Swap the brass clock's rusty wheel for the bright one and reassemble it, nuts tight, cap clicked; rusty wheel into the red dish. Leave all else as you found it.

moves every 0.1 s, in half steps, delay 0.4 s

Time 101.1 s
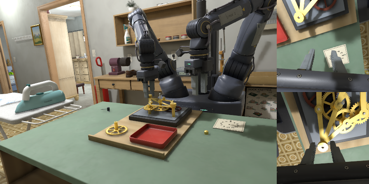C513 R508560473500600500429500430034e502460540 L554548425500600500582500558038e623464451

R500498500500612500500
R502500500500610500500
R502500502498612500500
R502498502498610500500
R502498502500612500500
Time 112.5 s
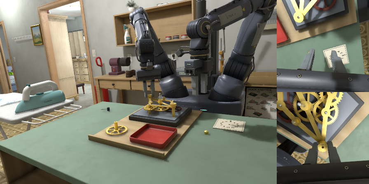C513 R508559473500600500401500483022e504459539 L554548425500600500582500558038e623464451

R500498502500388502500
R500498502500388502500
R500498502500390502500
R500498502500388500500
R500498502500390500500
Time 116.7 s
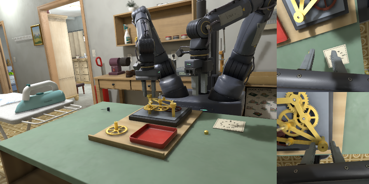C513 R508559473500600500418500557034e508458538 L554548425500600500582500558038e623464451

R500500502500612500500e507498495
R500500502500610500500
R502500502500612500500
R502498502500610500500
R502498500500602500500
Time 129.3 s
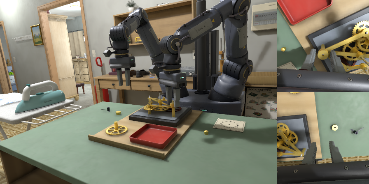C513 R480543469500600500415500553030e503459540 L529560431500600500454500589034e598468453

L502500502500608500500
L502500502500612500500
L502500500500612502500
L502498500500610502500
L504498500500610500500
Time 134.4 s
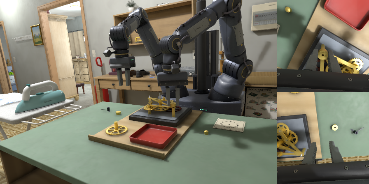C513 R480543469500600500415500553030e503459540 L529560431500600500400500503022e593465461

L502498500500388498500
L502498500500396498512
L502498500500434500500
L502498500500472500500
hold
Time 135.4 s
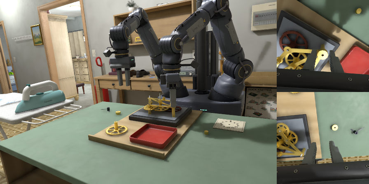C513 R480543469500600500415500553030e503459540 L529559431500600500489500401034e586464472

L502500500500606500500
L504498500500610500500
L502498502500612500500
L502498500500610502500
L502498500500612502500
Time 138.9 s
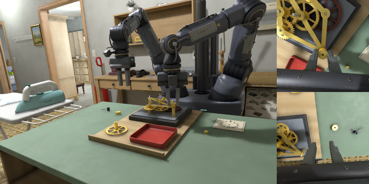C513 R480543469500600500415500553030e503459540 L529559431500600500599500489022e604476440

L502498502500390500500e490488517
L502498502500390500500
L502498502502388500500
L502498502502386500500
L502498500502390500500
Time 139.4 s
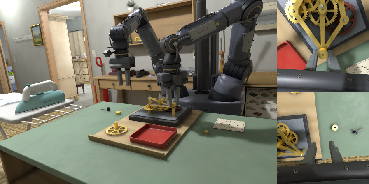C513 R480543469500600500415500553030e503459540 L529559431500600500589500545022e602474443

L502498500500388500500
L502498500500388500500
L502498500502386500500
L502498500502388500500
L502498500502388500500
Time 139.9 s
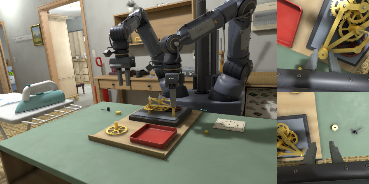C513 R480543469500600500415500553030e503459540 L530559431500600500513500599022e600470449

L502498500500390500500
L502498500500390500500
L502498498500390500500
L502498498500390500500
L502498498502390500500
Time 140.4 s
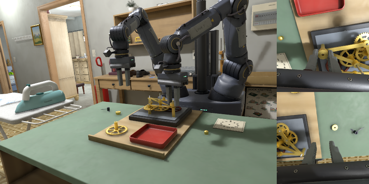C513 R480543469500600500415500553030e503459540 L530559431500600500424500565022e597467455

L502498498502388500500
L502498498500388498500
L504498498500388498500
L504498498500390498500
L504500498500388498500
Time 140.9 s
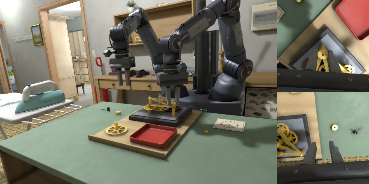C513 R480543469500600500415500553030e503459540 L529559431500600500404500474022e592465462

L504500500500396498500
L504500500500434498500
L504500500500474498500
hold
hold
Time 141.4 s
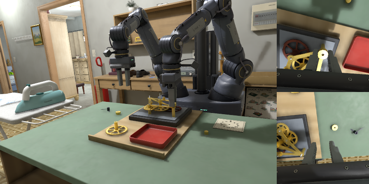C513 R480543469500600500415500553030e503459540 L529559431499600500469500405022e587464470

L504500500500500500512
hold
hold
hold
L502498502500508500500
L502498502500544500500
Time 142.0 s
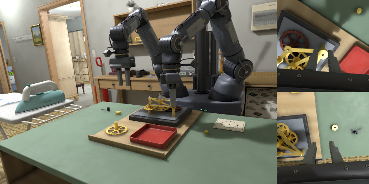C513 R480543469500600500415500553030e503459540 L529559431499600500489500401022e586464472

L502498500500584500500
L502498500500606500500
L502498500500612500500
L502498502500612502500
L504498500500610502500
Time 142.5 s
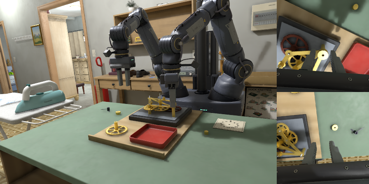C513 R480543469500600500415500553030e503459540 L529559431500600500470500405034e586464471

L504500500500610500500
L502500500500610500500
L502498502500612500500
L502498500500612502500
L502498500500612502500
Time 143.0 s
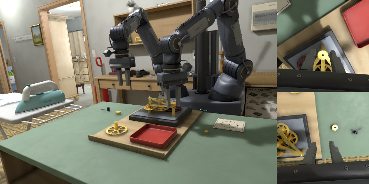C513 R480543469500600500415500553030e503459540 L529559431500600500407500463034e591465464

L502498500500612500500
L502498502498610500500
L502500502498612500500
L502500502500612502500
L502498500500610500500
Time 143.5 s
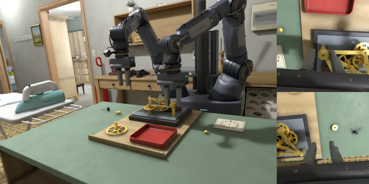C513 R480543469500600500415500553030e503459540 L530559431500600500423500564034e596466457

L502498500500610500500
L502498500500612500500
L502500500500610500500e514518469
L502500500500610500500
L502500502500610500500
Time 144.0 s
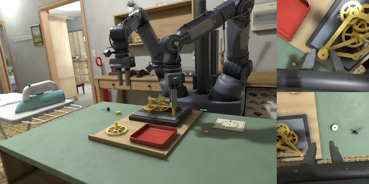C513 R480543469500600500415500553030e503459540 L529559431500600500511500599034e599469450

L502498502500608502500
L502498502500612502500
L502498500500612502500
L502500500500612500500
L502500500498612500500
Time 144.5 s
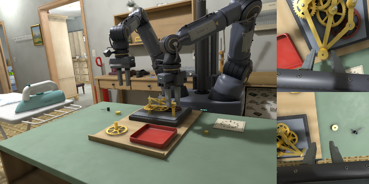C513 R480543469500600500415500553030e503459540 L529559431500600500589500546034e602473444

L502498502498610500500
L502498502500606502500
L502498502500568500500
L502500500500528500500
L502498502
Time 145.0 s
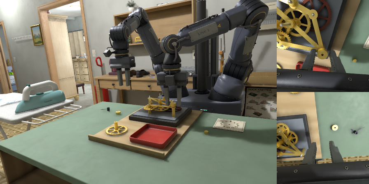C513 R480543469500600500415500553030e503459540 L529559431500600500592500461034e604478438

L502498500500500500466
L502498502
hold
hold
hold
hold
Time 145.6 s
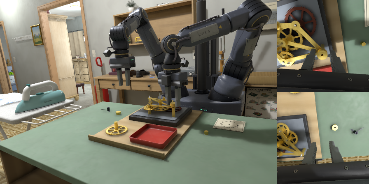C513 R480543469500600500415500553030e503459540 L530559431500600500562500422034e605480435

L502498498500492500500
L502498500500452500500
L502498500500410500500
L502498500500388500500
L502498500500382500500e494484519
L502498498500380500500
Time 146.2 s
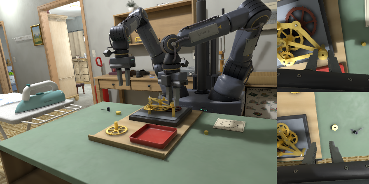C513 R480543469500600500415500553030e503459540 L529559431500600500562500422022e605480435

L502498498500380500500
L504498498500380500500
L504498500500382500500
L504498500500382500500
L504498500500384500500
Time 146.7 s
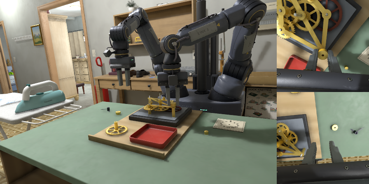C513 R480543469500600500415500553030e503459540 L529559431500600500600500502022e604476440

L504498500500384500500
L504498500500384500500
L504498500502382500500
L504498500502382500500
L504498500502380498500
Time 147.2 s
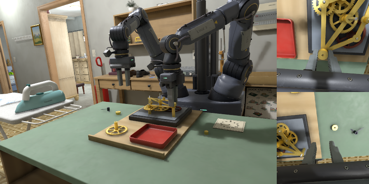C513 R480543469500600500415500553030e503459540 L529559431500600500548500588022e601471447

L504498500502384498500
L504498500500384500500
L504498500500382500500
L504498500500384500500
L504498500500380500500
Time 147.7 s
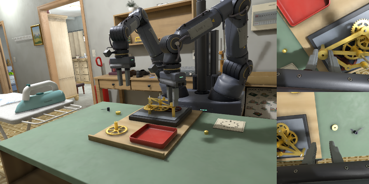C513 R480543469500600500415500553030e503459540 L529559431500600500458500591022e597468454

L504498502500384500500
L502498502502382500500
L502498502502382500500
L502498502500384500500
L502498502500382498500
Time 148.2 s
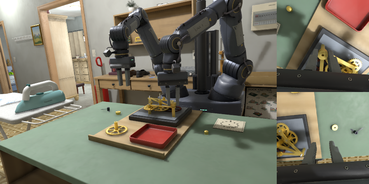C513 R480543469500600500415500553030e503459540 L529559431500600500400500499022e593465461

L502500500500390500500
L502496500500428500500
hold
L502496500
L502498502500500500500
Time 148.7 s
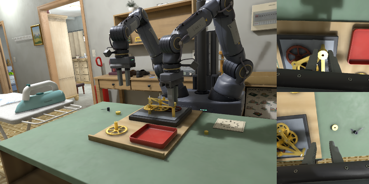C513 R480543469500600500415500553030e503459540 L529559431500600500441500419022e588464469

hold
hold
L502490500
L502482500
L502470500
R506498499 L504462498500502500500
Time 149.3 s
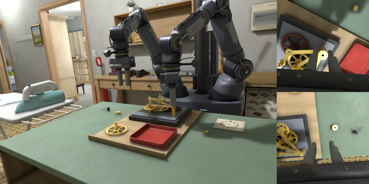C513 R480543469500600500415500553030e503459540 L529558431500600500480500402022e586464472

R525496491 L511458489500516500500
R549496482 L523464475500530500500
R572496472 L538484454500538502500
R587498464 L547502441500540502500
R600498458 L552516436500540500500
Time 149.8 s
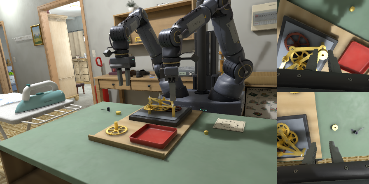C513 R480543469500600500416500554030e503459540 L529553431500600500479500402022e588463473

R606500454 L552522434500538500500
R602506456 L552526436500538500500
R591514461 L552526438500538500500
R570526472 L550530437498540500500
R547534481 L550534437498540500500
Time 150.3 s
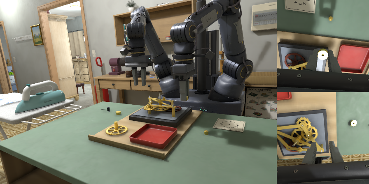C513 R501542460500600500416500553030e506459535 L540551417500600500447500415022e594463466

R521524494 L545540441498540500500
R508508499 L543546447500540500500
R502500502 L536554456500540500500
L528558467500540500500
L517554480498540502500
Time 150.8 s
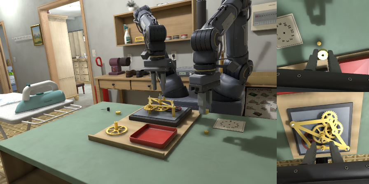C513 R519548452500600500416500554030e510460525 L552559401500600500421500438022e599466455

L509544491498536500500
L504524498500522500500
L500506502500510500500
L500498502
hold
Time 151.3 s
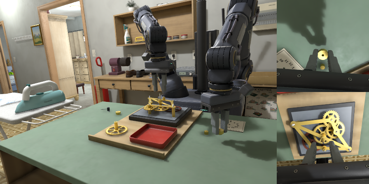C513 R519549452500600500416500553030e510460524 L559573391500600500405500470022e600473445

hold
hold
R500498502
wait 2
R500514502 L502502500
R500530502 L502506500
R500544502 L500510500
R500546502 L500512502
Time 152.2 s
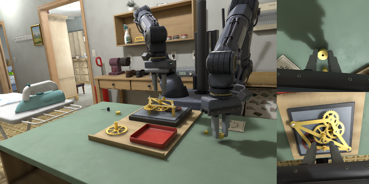C513 R519549452500600500415500553030e510460524 L559576391500600500403500476022e600474443

R500538502 L500510502
R500524502 L502506502
R500512502
hold
hold
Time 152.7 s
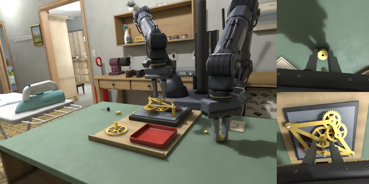C513 R519555452500600500415500553030e509462521 L559577391500600500403500476022e600475442

R502498502500500500470 L502502502500500500516
hold
hold
hold
hold
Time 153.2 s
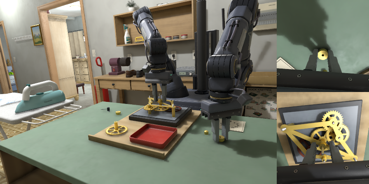C513 R519560452500600500415500553030e509462519 L559578391500600500403500476022e600475442

hold
hold
hold
R500496502 L500496502
R500490502 L500492502
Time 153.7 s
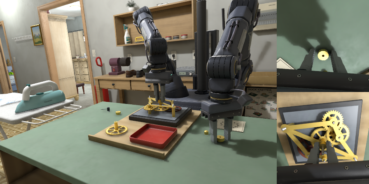C513 R519560452500600500415500553015e509462519 L559579391500600500403500476038e600476442

R500480502 L500488502
R502464502 L502480502
R502450502 L500470502500500500488
R502440502 L498452504500506500500
R498438502 L491438511500514500500
R482442500 L475428527500520500500
R460452499 L456426545500524500500
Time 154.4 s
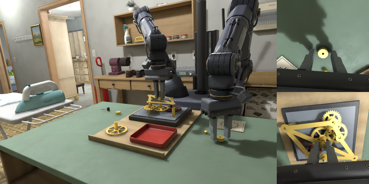C513 R519555452500600500415500553015e509462521 L559576391500600500403500476038e600475443

R426474499 L442438560500528500500e499482526
R398494498 L433454571500528500500
R386512496 L429468574500526500500
R388522497 L426476576500526500500
R388528497 L424482580500528500500
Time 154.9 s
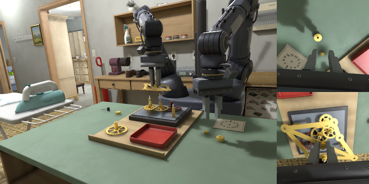C513 R513542452500600500415500553015e509460526 L553560397500600500400500492026e603469448

R386528496 L424482580500528500500
R388526497 L424482578500528500500
R388526497 L426482578502528500500
R390528497 L426484576502526500500
R392530495 L426488576500526500500
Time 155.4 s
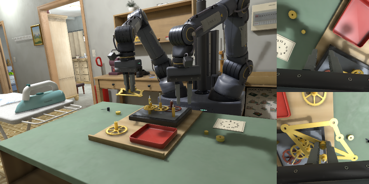C513 R487546451500600500415500553015e502464524 L536553414500600500401500513026e598467455

R398538496 L431500572500526500500
R404550496e449560470 L438512567500526502500
R420568496 L456528547500524502500
R442576497 L474534529500518502500
R468572498 L493526511500510500500
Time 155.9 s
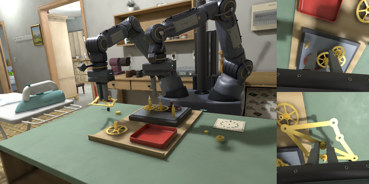C513 R455554450501600500415500553015e491473517 L515549436500600500408500539026e587468461

R488556501
R500532500
R502510500
hold
hold
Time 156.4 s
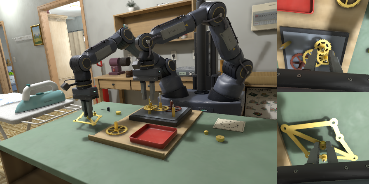C513 R439572449500600500415500553015e481487511 L506555445500600500415500553026e579472463

hold
R504496500
R506494501
hold
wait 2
R502500500 L504510502
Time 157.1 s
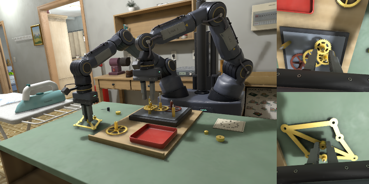C513 R439575449500600500415500553015e480489510 L506555445500600500415500553026e579472463

R502504500 L504520502
R502510500 L502530500
R502512500 L502532498
R502508500 L504528500
R504502500 L504518500
R504500500
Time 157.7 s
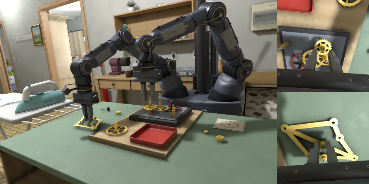C513 R439576449500600500415500553015e480489510 L506557445500600500415500553026e579473463

L502500500
hold
R502498502500500500515 L502498502500500500474
hold
hold
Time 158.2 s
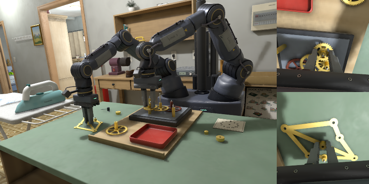C513 R439578449500600500415500553015e480490510 L506563445500600500415500553026e577474462

L502498500
hold
hold
R504496500
R504492500 L502488500
R504484500 L502476500
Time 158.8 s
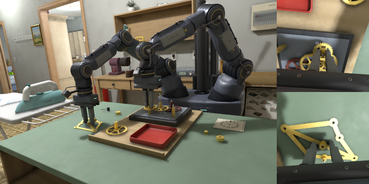C513 R439578449500600500415500553030e480490510 L506563445500600500415500553011e577474462

R502474500 L502456500
R504462500500500500496 L504440500
R510448501 L504430500
R522436503 L504428498
R550432504 L512438487
R576434507 L524452471
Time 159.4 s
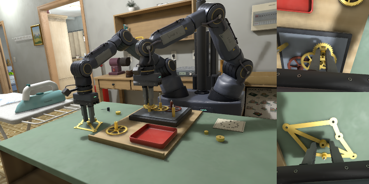C513 R439576449500600500415500553030e480489510 L506559445500600500415500553011e578473463

R598448508 L541476444
R608462509 L553496424
R612474509 L558514416
R611478511 L558522416
R611480511 L558524416
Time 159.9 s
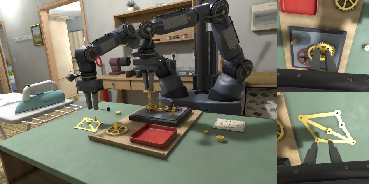C513 R447561450500600500415500553026e486479514 L508543442500600500415500553011e582470463

R611480511 L556526416
R610482509 L556526420
R612484509 L556528418
R605492511 L553534424
R600500510 L551544426
